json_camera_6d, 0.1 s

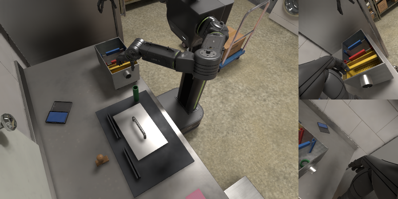R -254 -560 1166, 0 57 82, -87 40 -28, 81, tips 13 -10 103, 18 89 104, 3 90 105, -11 90 102, -24 88 86. L -114 -178 986, -1 57 82, 74 56 -38, 62, tips 12 -2 104, 18 -76 105, 3 -76 105, -11 -76 102, -23 -78 91. Base. Camera 934, 0 -57 -82
{"right": {"position": [-0.254, -0.560, 1.166], "rotation": [0.488, 0.718, -0.496, -0.873, 0.403, -0.275], "gripper": 0.081, "thumb": [0.013, -0.010, 0.103], "index": [0.018, 0.089, 0.104], "middle": [0.003, 0.090, 0.105], "ring": [-0.011, 0.090, 0.102], "little": [-0.024, 0.088, 0.086]}, "left": {"position": [-0.114, -0.178, 0.986], "rotation": [0.675, -0.605, 0.423, 0.738, 0.561, -0.375], "gripper": 0.062, "thumb": [0.012, -0.002, 0.104], "index": [0.018, -0.076, 0.105], "middle": [0.003, -0.076, 0.105], "ring": [-0.011, -0.076, 0.102], "little": [-0.023, -0.078, 0.091]}, "base": [0.000, 0.000, 0.000]}

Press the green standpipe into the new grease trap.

{"right": {"position": [-0.255, -0.561, 1.166], "rotation": [0.488, 0.719, -0.495, -0.873, 0.402, -0.276], "gripper": 0.081, "thumb": [0.013, -0.010, 0.103], "index": [0.018, 0.089, 0.104], "middle": [0.003, 0.090, 0.105], "ring": [-0.011, 0.090, 0.102], "little": [-0.024, 0.088, 0.086]}, "left": {"position": [-0.087, -0.126, 0.969], "rotation": [0.453, -0.734, 0.505, 0.892, 0.374, -0.256], "gripper": 0.062, "thumb": [0.012, -0.001, 0.104], "index": [0.018, -0.077, 0.105], "middle": [0.003, -0.077, 0.105], "ring": [-0.011, -0.077, 0.102], "little": [-0.023, -0.078, 0.091]}, "base": [0.000, 0.000, 0.000]}
